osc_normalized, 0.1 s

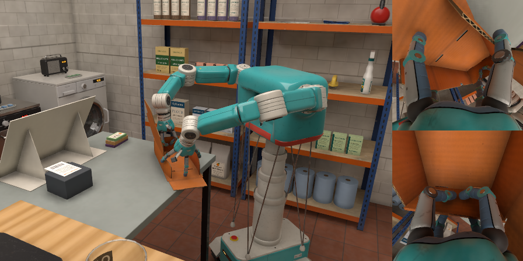R 533 -107 837, -13 4 -99, 64 -76 -12, 13, tips 0 -12 116, 13 0 115, 0 15 117, -14 0 117. L 549 110 859, -3 -57 -82, 100 -6 0, 126, tips 0 78 120, 73 0 123, 0 -78 120, -71 0 124. Base. Camera 976 1266 1424, -37 -87 -34, -92 39 2

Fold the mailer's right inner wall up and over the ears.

[-0.001, -0.009, -0.012, -0.018, -0.006, -0.002, 1.00, 0.000, 0.022, 0.006, -0.013, 0.000, 0.011, 0.000, -0.018, 0.004, 0.017, 0.000, 0.006, 0.000, 0.000, 0.000, 0.000, 0.000, 0.000, -1.00, 0.000, 0.000, 0.000, 0.000, 0.000, 0.000, 0.000, 0.000, 0.000, 0.000, 0.000, 0.000, 0.000, 0.000, 0.000]
